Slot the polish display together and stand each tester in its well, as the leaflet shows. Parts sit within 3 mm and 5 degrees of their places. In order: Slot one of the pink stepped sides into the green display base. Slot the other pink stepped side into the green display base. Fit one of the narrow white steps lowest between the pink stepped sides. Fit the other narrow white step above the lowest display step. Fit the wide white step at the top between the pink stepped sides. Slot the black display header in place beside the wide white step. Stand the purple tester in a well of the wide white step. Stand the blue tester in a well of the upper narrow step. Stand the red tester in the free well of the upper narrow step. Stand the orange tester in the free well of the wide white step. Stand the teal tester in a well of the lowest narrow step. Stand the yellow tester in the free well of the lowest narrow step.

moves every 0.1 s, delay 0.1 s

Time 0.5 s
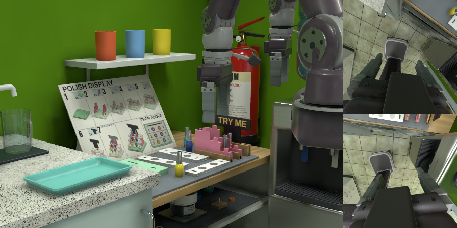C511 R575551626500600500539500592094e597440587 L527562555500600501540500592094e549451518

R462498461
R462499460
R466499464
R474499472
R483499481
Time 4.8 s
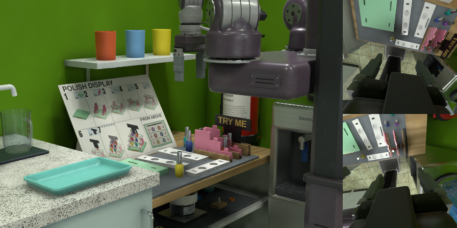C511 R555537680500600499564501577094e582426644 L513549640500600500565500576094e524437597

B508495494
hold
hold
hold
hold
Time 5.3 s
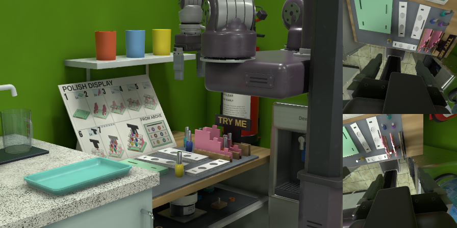C511 R556537682500600500565500576094e581426646 L514549642500600501566499576094e523437600

hold
hold
hold
hold
R501494500
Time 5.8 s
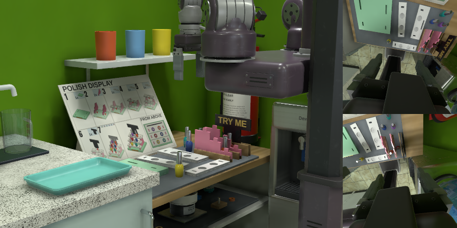C511 R556537682500600500565500576094e581426646 L513549643500600501565500576094e523437600

R501492505
R501496516
R502505527
R504517537
R505527544
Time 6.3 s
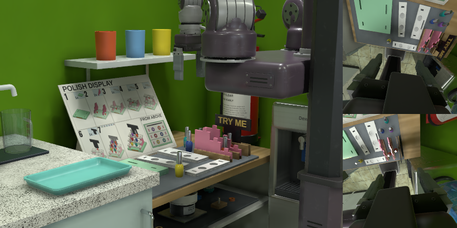C511 R557539693500600499565501576094e580429654 L513549643500600501566499576094e523437600

R505534547
R505538547
R505541543
R505543538
R504541529
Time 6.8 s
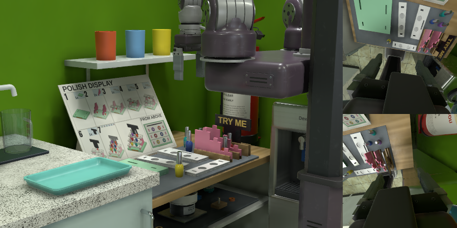C511 R559559716500600498565502576094e575446678 L513549643500600501566500576094e523437600

R503536520
R501526510
R500517503
R500508499 L501495500
L502493503500500500497
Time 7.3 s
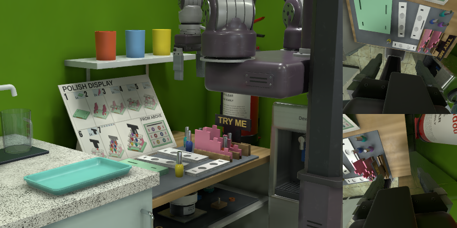C511 R559572722500600499565501576094e573456686 L514548643500600501565500576094e523437600

L505497511
L509505519500500500464
L513517528
L516527533500500500460
L517534536501500500464
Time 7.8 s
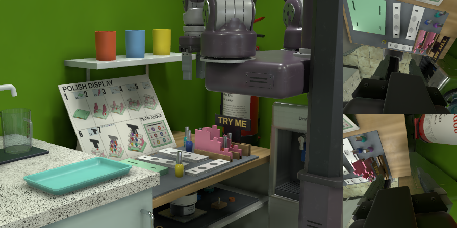C511 R559572722500600500565500576094e573456686 L519555657500600500565501576018e525445609

R500499499 L517537537
L517541536
L516544533
L514546529
L511547524
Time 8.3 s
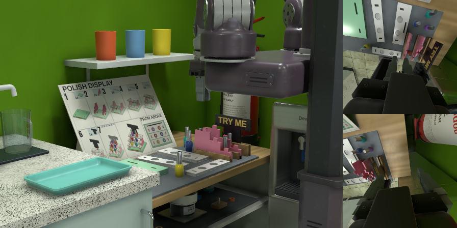C511 R559572722500600500565500576094e573456686 L527575673500600500565500576019e529467626

L508543516
L505536509
L502525503
L501516500
L500507499
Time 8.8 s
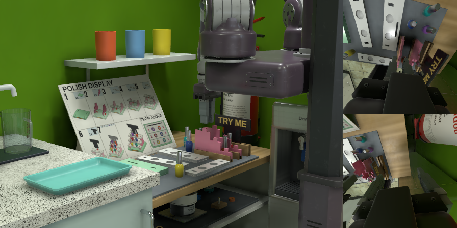C511 R559572722500600500565500576094e573456686 L529592678500600500565500576019e531483631

L500502499
hold
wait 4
L500498498
hold
hold
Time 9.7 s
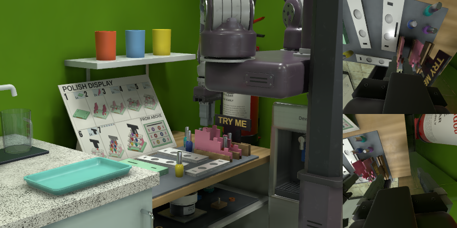C511 R559572722500600500565500576094e573456686 L529593678500600501565499576019e531483631

L500499498
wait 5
L500503499
L500509499
L500517499
L501524499
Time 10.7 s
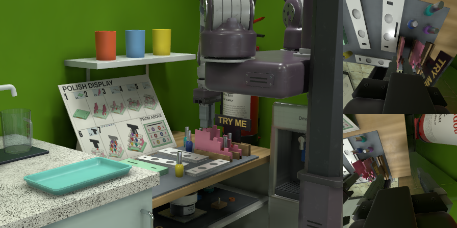C511 R559572722500600500565500576094e573456686 L529598678500600501565500576019e531487632

L501527499500499500500
L500527499
L500520499
L500513499
L500506499
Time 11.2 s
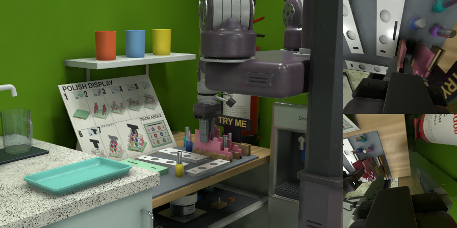C511 R559572722500600500565500576094e573456686 L529608678500600500565500576019e531498633

L500501499
hold
hold
L500499499500500500481
hold
hold
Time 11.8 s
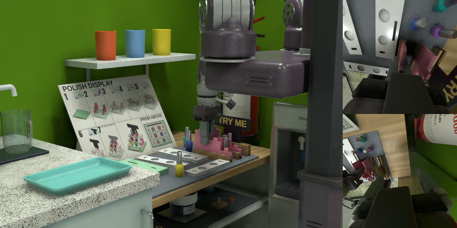C511 R559572722500600500565500576094e573456686 L529609679500600500565500576010e531499633

L500499498
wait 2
L500493498
L500487498
L500478499500500500500
L500472498
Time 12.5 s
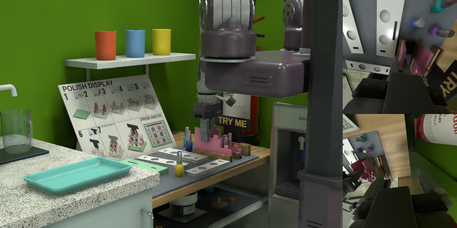C511 R559572722500600500565500576094e573456686 L529604678500600501565499576010e531494633

L499466498
L497464497
L487467490
L475473480
L463480471
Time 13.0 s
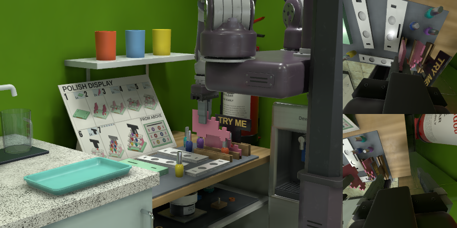C511 R559572723500600500565501576094e573456686 L524588675500600501565499576010e527478629

L456486465
L452492463500499500500
L451495461
L451498461
L450499461
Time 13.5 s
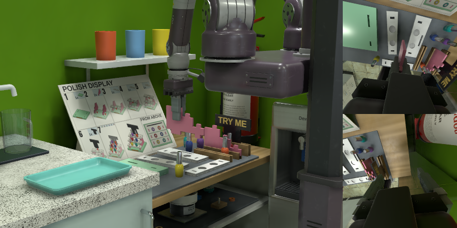C511 R559572722500600500565500576094e573456686 L500585656501600502564498576010e511468621

L450501462
L450502462499499501500
L450504461
L451505462
L451508462
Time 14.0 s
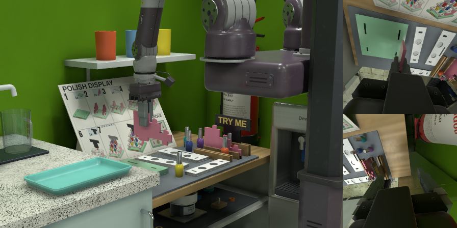C511 R559572722500600500565500576094e574456686 L474586637500600501564499577010e493467611

L451510462
L452515463
L456520465500499501500
L465525472
L475527480
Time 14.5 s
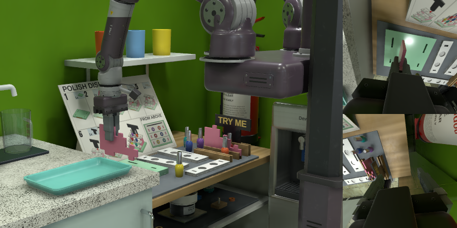C511 R559572722500600500565500576094e574456686 L451595620500600501563499578010e476476600

L487523489
L495516495
L500508498
L500502499500500500500
hold
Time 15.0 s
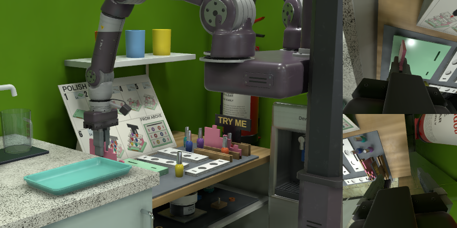C511 R559572722500600500565500576094e574456686 L448603617500600500563500578010e473483599

hold
L501500499
hold
R501499499
hold
hold
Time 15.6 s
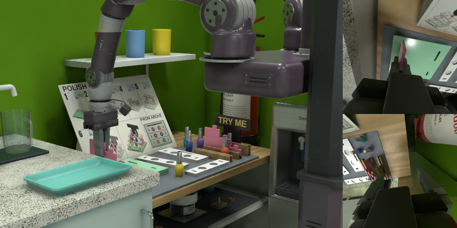C511 R559572722500600500565500576094e574456686 L448603617500600500563500578010e473483599

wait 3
L500500499
L501502499
L501503499
L501504499
L500504499
L500504499
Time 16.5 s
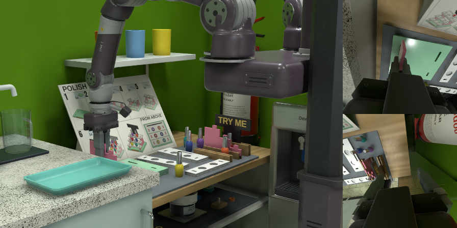C511 R559572722500600500565500576094e574456686 L448605617500600500563500578010e472485599

L500504499
L501505499
L501504499
L501504499
L501503499
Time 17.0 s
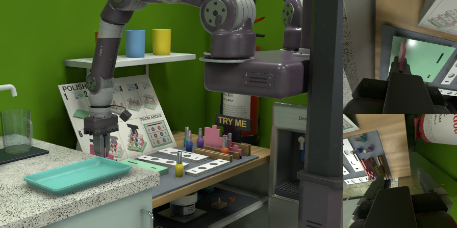C511 R559572722500600500565500576094e574456686 L448608617500600500563500578010e472488599

hold
hold
L500500499500500500510
L500500499500500500509
hold
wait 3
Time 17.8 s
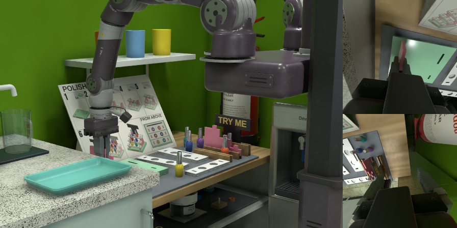C511 R559572722500600500565500576094e574456686 L448608617499600500563500578010e472488599

hold
L501499499
hold
hold
hold
R499495498 L500493499
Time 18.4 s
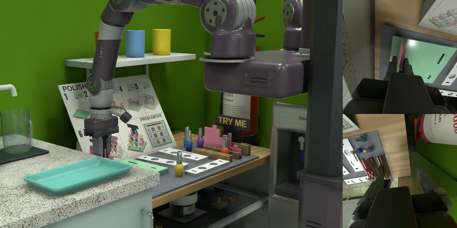C511 R559572722500600500565500576094e574456686 L448608617500600500563500578019e472488599

R498490495500500500494 L500485499
R492490486 L500473498
R486494475500500500460 L501462497500501500500
R478502466501500500460 L501449495500502500500
R474510459500500500461 L501441492500503500500
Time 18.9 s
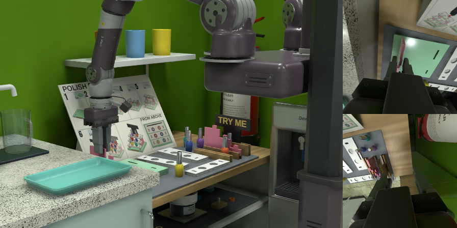C511 R553569714500600500565500576048e570452681 L448593617499600501564500577019e475474597

R472518456 L502438487500504499500
R472522456 L504440481499506499500
R474527459 L506448471499510499500
R477531463 L509458461499514499500
R484533472500500501500e483515496 L512471451500519499500e510468469
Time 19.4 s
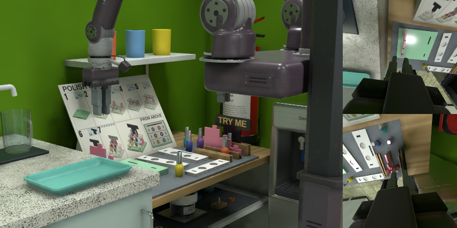C511 R541580694501600500565499576019e555459675 L450567607499600501573500569019e484450584

R490530483 L514481444500522499500
R495523492 L515486439499523499500
R499516496 L515488438499523500500
R500507499 L515488439499523500500
R501502500 L516490440499522500500
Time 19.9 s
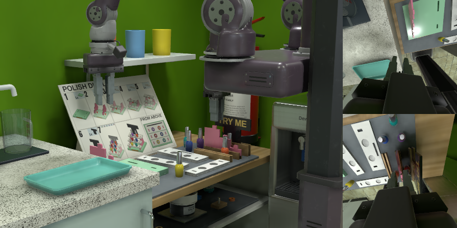C511 R537593688500600500565500576019e549468676 L457558577499600501593500536019e489438566

Re497499504 L513498447499520500500e507494481
L511506458499516500500
L506511474499510500500
L503512487
L502508495
